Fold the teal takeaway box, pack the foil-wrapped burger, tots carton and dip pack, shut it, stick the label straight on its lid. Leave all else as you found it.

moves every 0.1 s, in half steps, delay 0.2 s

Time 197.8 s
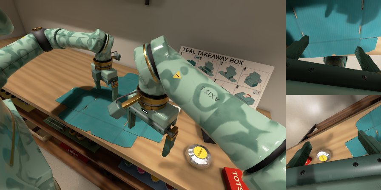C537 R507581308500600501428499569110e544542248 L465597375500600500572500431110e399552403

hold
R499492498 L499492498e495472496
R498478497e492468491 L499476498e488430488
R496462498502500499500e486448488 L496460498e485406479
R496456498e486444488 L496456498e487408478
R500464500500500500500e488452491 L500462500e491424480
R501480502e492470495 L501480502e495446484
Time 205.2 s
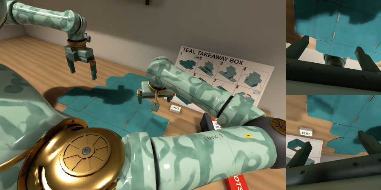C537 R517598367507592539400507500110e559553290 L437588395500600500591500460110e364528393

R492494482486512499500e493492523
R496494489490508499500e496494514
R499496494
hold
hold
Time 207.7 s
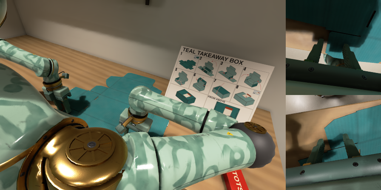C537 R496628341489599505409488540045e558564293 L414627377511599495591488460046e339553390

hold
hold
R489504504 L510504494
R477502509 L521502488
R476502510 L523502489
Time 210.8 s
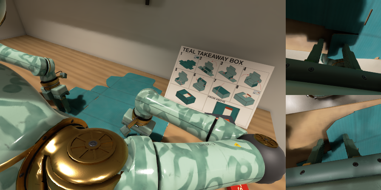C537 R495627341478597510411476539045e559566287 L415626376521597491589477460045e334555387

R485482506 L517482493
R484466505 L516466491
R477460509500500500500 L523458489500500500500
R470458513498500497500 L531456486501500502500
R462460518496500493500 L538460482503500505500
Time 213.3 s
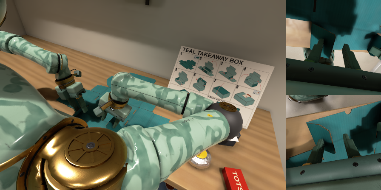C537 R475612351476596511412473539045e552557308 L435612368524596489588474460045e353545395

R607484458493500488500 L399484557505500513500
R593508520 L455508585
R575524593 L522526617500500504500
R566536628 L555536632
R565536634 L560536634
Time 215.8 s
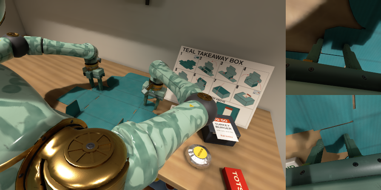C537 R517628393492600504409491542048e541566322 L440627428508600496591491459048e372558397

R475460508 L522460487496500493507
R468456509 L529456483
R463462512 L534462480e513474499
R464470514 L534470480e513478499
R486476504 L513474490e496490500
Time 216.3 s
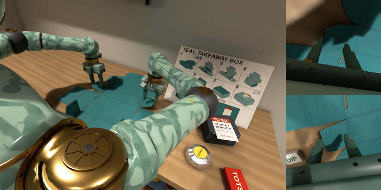C537 R514617395492600505409491541048e541561323 L444616426508600497591491459048e374552398

R511486491503500510500 L486486504
R537522480504500511500 L462522518494500490500
R544550476505500513500 L454550520494500485500
R530544484503500510500 L466544513
R510514494502500503500 L489514504498500497500
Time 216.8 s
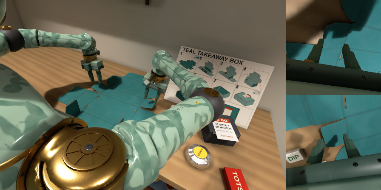C537 R520622392483598507411482541045e545564318 L437621429517598492590482460045e367555397

hold
hold
hold
R500500500
R498508501501500502500 L503508498499500498500
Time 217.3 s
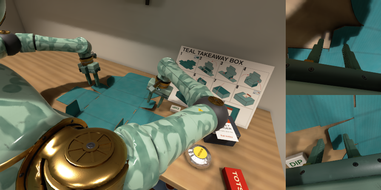C537 R520622391483598508411481541045e546565316 L437621429518598492589481460045e365556397

R495524503503500505500 L509524499499500494500
R490526506504500507500 L513526499499500494500
R484514509503500505500 L518514494497500495500
R483502510503500505500 L519502489497500495500
R479500508 L517500490
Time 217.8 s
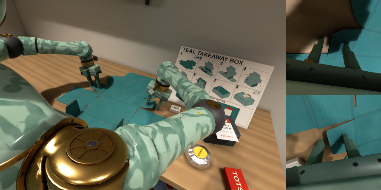C537 R518627393479597510411477540045e545568317 L440626429521597490589477460045e367560397

R481492507502500503500 L516492491500500496500
R485476506 L514476492
R479460508500500500500 L521460488500500500500
R472454512499500498500 L529454485501502502500
R465458516498500497500 L535458481502502503500
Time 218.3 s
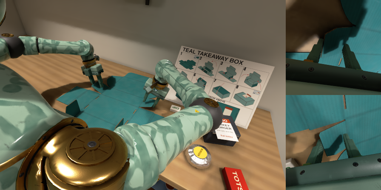C537 R513621395477597511412475540045e544566319 L445620426523597490588475460046e368558397

R457464521496500493500 L542464477504500507500
R449476523 L548476474
R445492525503500505500 L554492473497500495500
R444508526507500517500 L557508471491500484500
R444522526510500522500 L557524471490500478500
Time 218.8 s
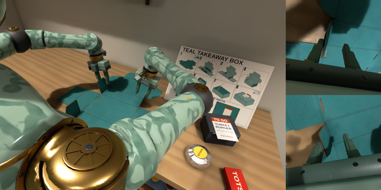C537 R500615401477597510412475540045e537562327 L457614420522597490588475460045e378553397

R453530523512500521500 L545530478490500478500e506532499
R469532514510500517500 L529532485492500482500
R483526507507500512500 L516528491495500487500
R492518502505500509500 L509520495498500492500
R496512500 L502512496
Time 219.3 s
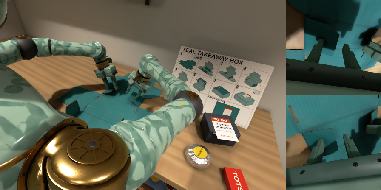C537 R491622405463591517417459538045e535571327 L467622416537591483583459462045e380561397

R497508499 L501508497499500498500
hold
R497502499
R500494500499500498500 L499496498501500502500
R503480498497500495500 L496482500503500505500
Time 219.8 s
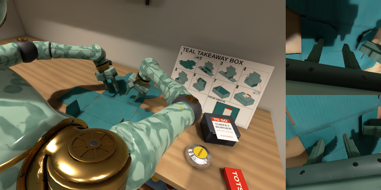C537 R491624406462591518417458537045e534572327 L467623416538591483582458462045e380563397

R517462490493500488500 L483462507505500513500
R537444480489500477500 L462442518511500523500
R557434471485500471500 L442432527515500529500
R571432463486500473500 L428432535514500527500
R589448454489500477500 L410446544510500522500
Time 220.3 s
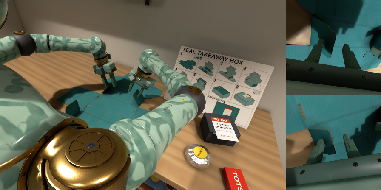C537 R500611401479597510412476540045e536562328 L457610420521597491588477459045e379552397

R607470446491500484500 L392468552507500517500
R600498429495500491500 L381498535503500510500
R570526403 L380526497
R548542384 L378540467e384512485
R542546378 L380544457e382514472
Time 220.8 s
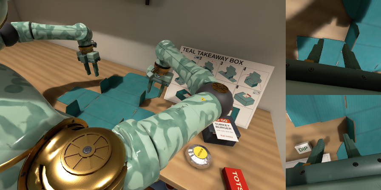C537 R523608385489599506410487541045e549557313 L431607427512599495590487458045e360548396

R535554391 L393554461
R526566415 L416568468
R515564447 L448564479
R504548479 L480546489
R499532494 L497532495
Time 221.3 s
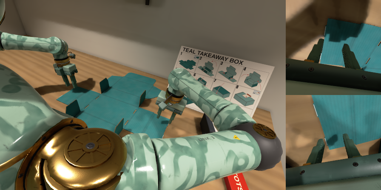C537 R531624361489599506410488541045e559563289 L406624417512599495590487458045e336554389

R497520499 L500520500
R499512498 L500512500
hold
hold
R489504504 L510504494
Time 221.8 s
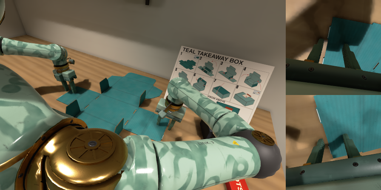C537 R531628360489599506410488541045e558565289 L406627417511599496590488458045e337556389

R478504510 L522502490
R475504512 L525502488
R480504509 L519502493
R483502507
R483500507 L515498494
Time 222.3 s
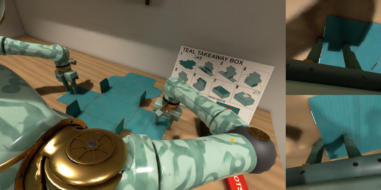C537 R529628361491600504410490542048e558565291 L409627416510599496590490459048e339556390

R483486507 L516486491
R482470508502498508507 L517470490497500495507
R476456510 L522456487
R468452512 L530452484
R462458515 L535456481
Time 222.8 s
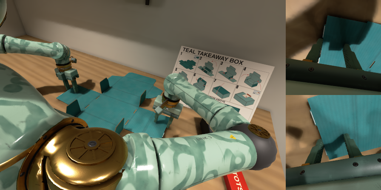C537 R528623362491600504410491542049e558563292 L410622416508600496591491459049e340553390

R462466515 L535464481
R482472506 L516470491
R512484493 L487484505
R537522480506500510500 L460524519496500489510
R546558475507500512500 L450558522494500485500
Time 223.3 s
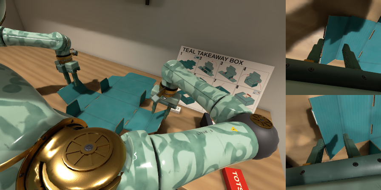C537 R526613363489599505410488541045e558559293 L412613415511599495590488459045e340549390

R532548483505500509500 L467548515495500491489
R513516495 L489516504
hold
hold
hold
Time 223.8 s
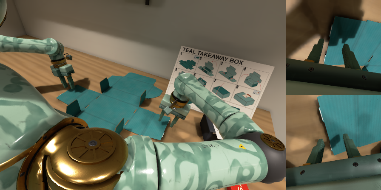C537 R533622360483598508411481540045e560563285 L405621418517598492589481459045e334555387

hold
R497516502502500503500 L505516501500500496500
R494532506502502508500 L510532501498500492500
R489524509502502508500 L514524496496500493500
R483506510503500505500 L518508492497500495500
R479498508504500502500 L521498488498500497500
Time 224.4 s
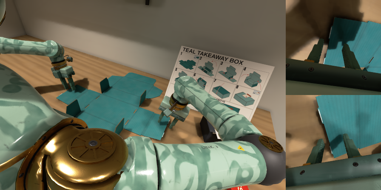C537 R532626361479597509412477541045e559566286 L407625418520597491589478459045e334557387

R479496508502500503500 L519494489500500496500
R480480509 L517480490
R474462511 L525464488498500497500e508478505
R461456516 L537458480
R449464523 L552462474
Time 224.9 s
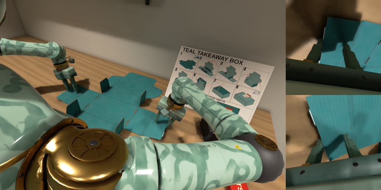C537 R528623363478597510412476541048e559564288 L410623417522597491588476460048e336555388

R438474529 L563472470
R438474529 L562474471
R436470529 L561472466
R441468526 L556466469
R445456525 L555456472
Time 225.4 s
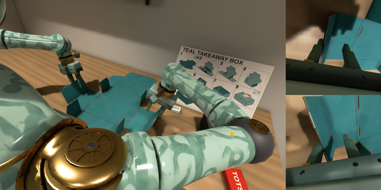C537 R515614369477597510412475541046e556561298 L424613410523597490588475460046e345550392

R449454523500500500500 L552452474500500500500
R449460523496500493500 L552460474504500507500
R445470525495500487500 L554468473507500512500
R444480526495500487500 L555480472507500512500
R450486522496500489500 L549486476506500510500
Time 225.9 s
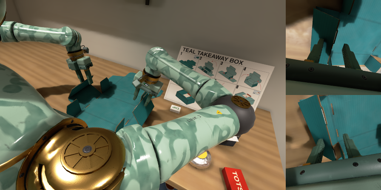C537 R499602376482598508411480541045e550554312 L440602403518598492589481459045e359542396

R496486500 L505486497
R543480479499498498500 L455478522501500502500
R568470465498500497500 L430470532502500503500
R566460466497500495500 L432462531503502505500
R539440479496500493500 L460440519504500507500
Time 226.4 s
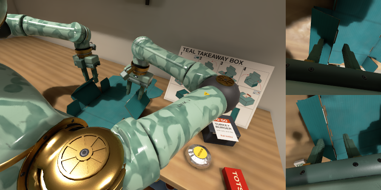C537 R499598376488599505410487541045e549548313 L439597403512599495590487459045e360537395

R509426495495500491500 L491426505504500507500
R498450501 L503448498501500506500
R498482501
L500498500
hold
